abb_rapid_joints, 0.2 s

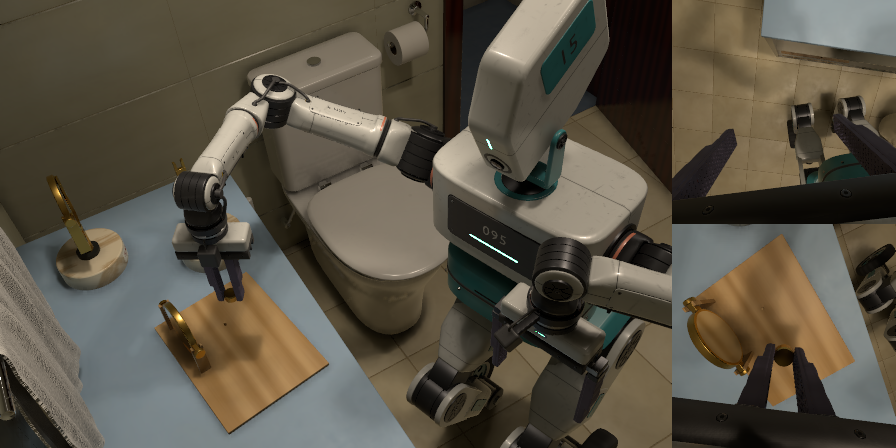R joints 127 54 -115 89 -69 96 -10, 479 -346 923, 1 0 -100, -65 76 0, 24. L joints 147 50 -108 117 -46 98 -115, 312 204 1004, 0 0 -100, 0 -100 0, 128. Torso joints 205. Base. Camera 838 450 1928, -43 -55 -72, -71 70 -11
T_ROB_R: MoveAbsJ [127.3,54.3,-115.4,88.5,-69.5,95.8,-10.0], vmax, fine, tool0;
T_ROB_R: g_MoveTo 24.4;
T_ROB_L: MoveAbsJ [146.7,49.5,-108.1,117.0,-46.5,98.1,-115.2], vmax, fine, tool0;
T_ROB_L: g_MoveTo 128.0;
Set_torso [205.1];
Set_base [0.0,0.0,0.0];

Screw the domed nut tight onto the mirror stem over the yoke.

T_ROB_R: MoveAbsJ [130.8,60.9,-113.6,90.7,-70.8,102.4,-27.8], vmax, fine, tool0;
T_ROB_R: g_MoveTo 0.0;
T_ROB_L: MoveAbsJ [146.8,49.5,-108.0,117.0,-46.5,98.1,-115.2], vmax, fine, tool0;
Set_base [-0.1,0.0,0.0];
